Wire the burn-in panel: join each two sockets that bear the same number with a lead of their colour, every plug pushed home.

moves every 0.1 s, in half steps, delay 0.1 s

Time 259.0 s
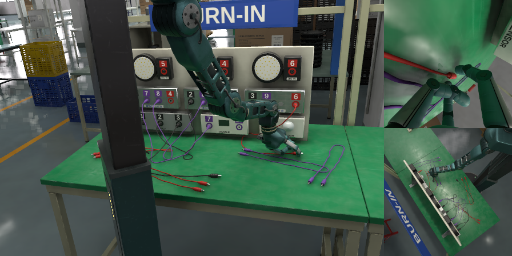C523 R588668567570571509570429509037t500530606i522513653m478513652e516592520

hold
hold
Ri485492498m514492498
Ri478487488m522487488
Ri478487487m522487487
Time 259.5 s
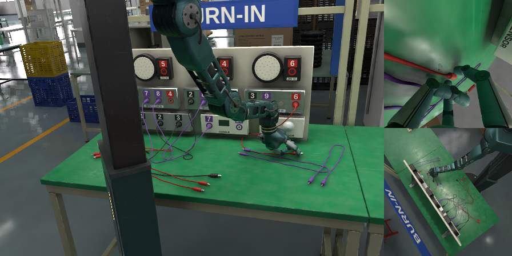C523 R588668567570571509570429509028t500530606i516509652m484509652e516592520

Ri479488485m521488485
Ri479488485m521488485
Ri479488484
hold
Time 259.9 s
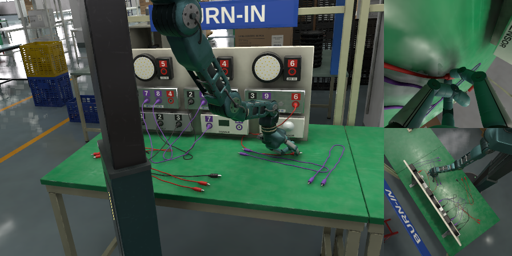C523 R588668567570571509570429509021t500530606i511506649m488507649e516592520

hold
hold
R500488500
R500472500
R502450501
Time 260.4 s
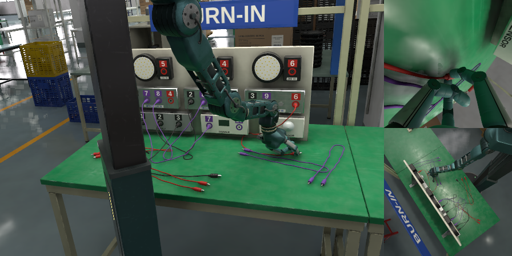C523 R588666567570571509570429509021t500530606i511506649m488507649e515593519

R501440498
R501456498
hold
R500498500
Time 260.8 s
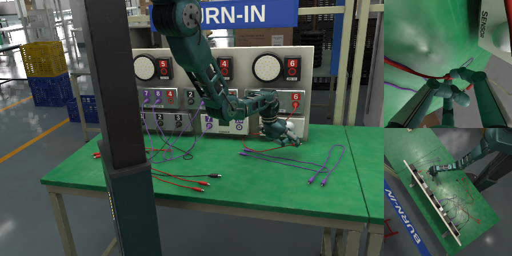C523 R588657566570571509570430509021t500530606i511506649m488507649e513594517

hold
hold
R483480492490490497500
R464458481479476491500
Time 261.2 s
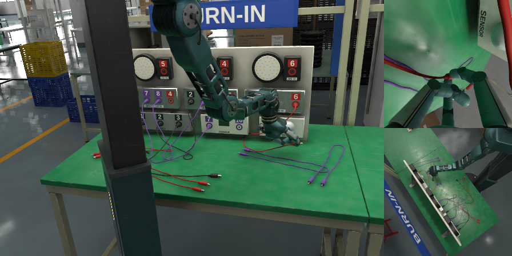C523 R588656566570571509570429510021t500530606i511506649m488507649e512595517

R446438472468464485500
R437426467462458480500
R433420465462456477500
R437418467463454473500
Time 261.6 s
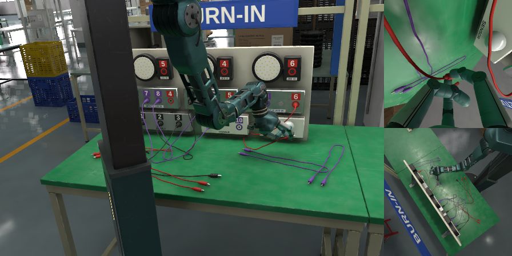C523 R578645561574566512558428539021t500530606i511506649m488507649e503599511

R452410477466454472500
R470400489468454472500
R497396507473456476500
R520398523475460480500
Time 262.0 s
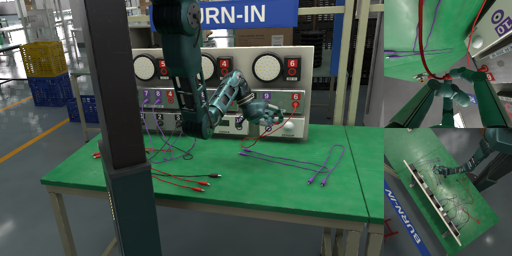C523 R568625557580555523526434570021t500530606i511506649m488507649e493603503

R535400533480462484500
R540404537483464483500
R543404539484464485500
R542406541485466483500
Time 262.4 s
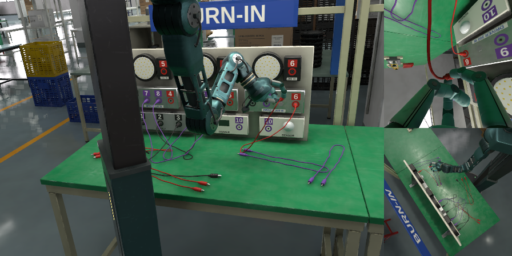C523 R574601564577549540492445583021t500530606i511506649m488507649e500600512

R539418544488470486500
R535436549492476488500
R528460551495486491500
R520480549498492496500
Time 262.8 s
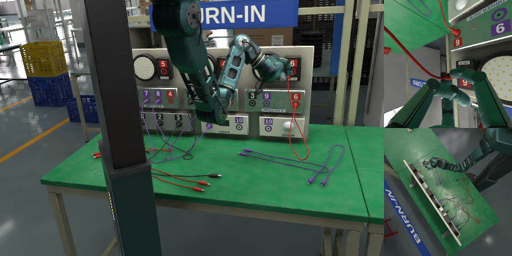C523 R582587573573547551472453584021t500530606i511506649m488507649e506596519

R510492536
R504498521
R501500508
R502500501
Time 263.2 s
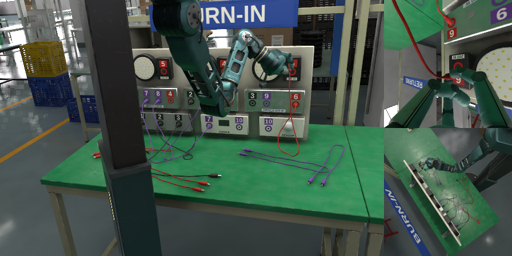C523 R584584581572546553468454583021t500530606i511506649m488507649e509593524

hold
hold
hold
hold
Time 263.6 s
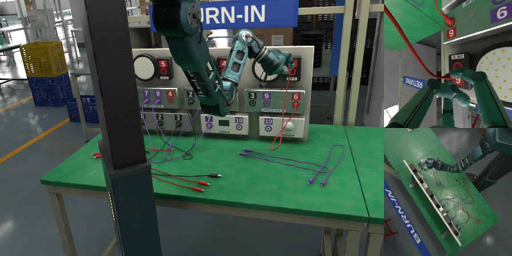C523 R585584581572546553468454583021t500530606i511506649m488507649e509592524

R505508504497500500500
R509514508494502501500
R511516509493502502500
R511516509493500502500
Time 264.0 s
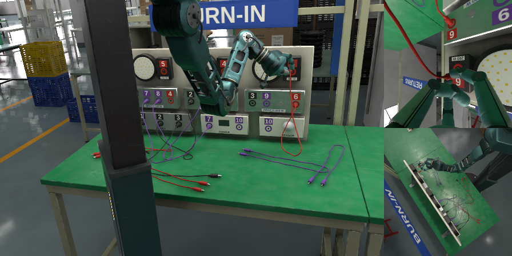C523 R586585582572547551469456584021t500530606i511506649m488507649e509592525

R508512506496500502500
R505508504
R503502503
R502500504
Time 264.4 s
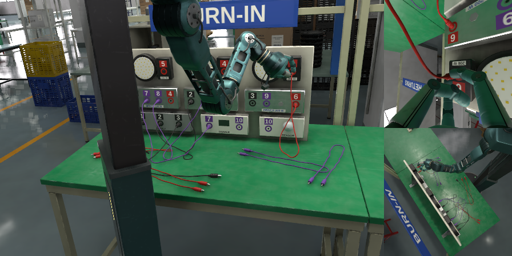C523 R587588583571549550470458586021t500530606i511506649m488507649e510591526

R501500506
R502502507
R502500507
R504500508
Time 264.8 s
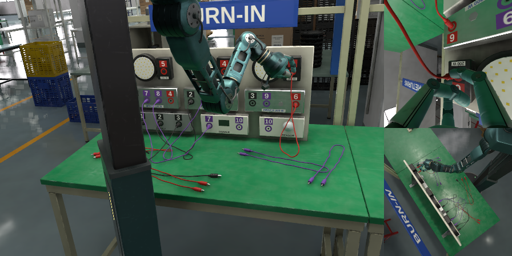C523 R588588584571549550470458586021t500530606i511506649m488507649e510591526

R502500510
R501500508
R501498506
R501498506
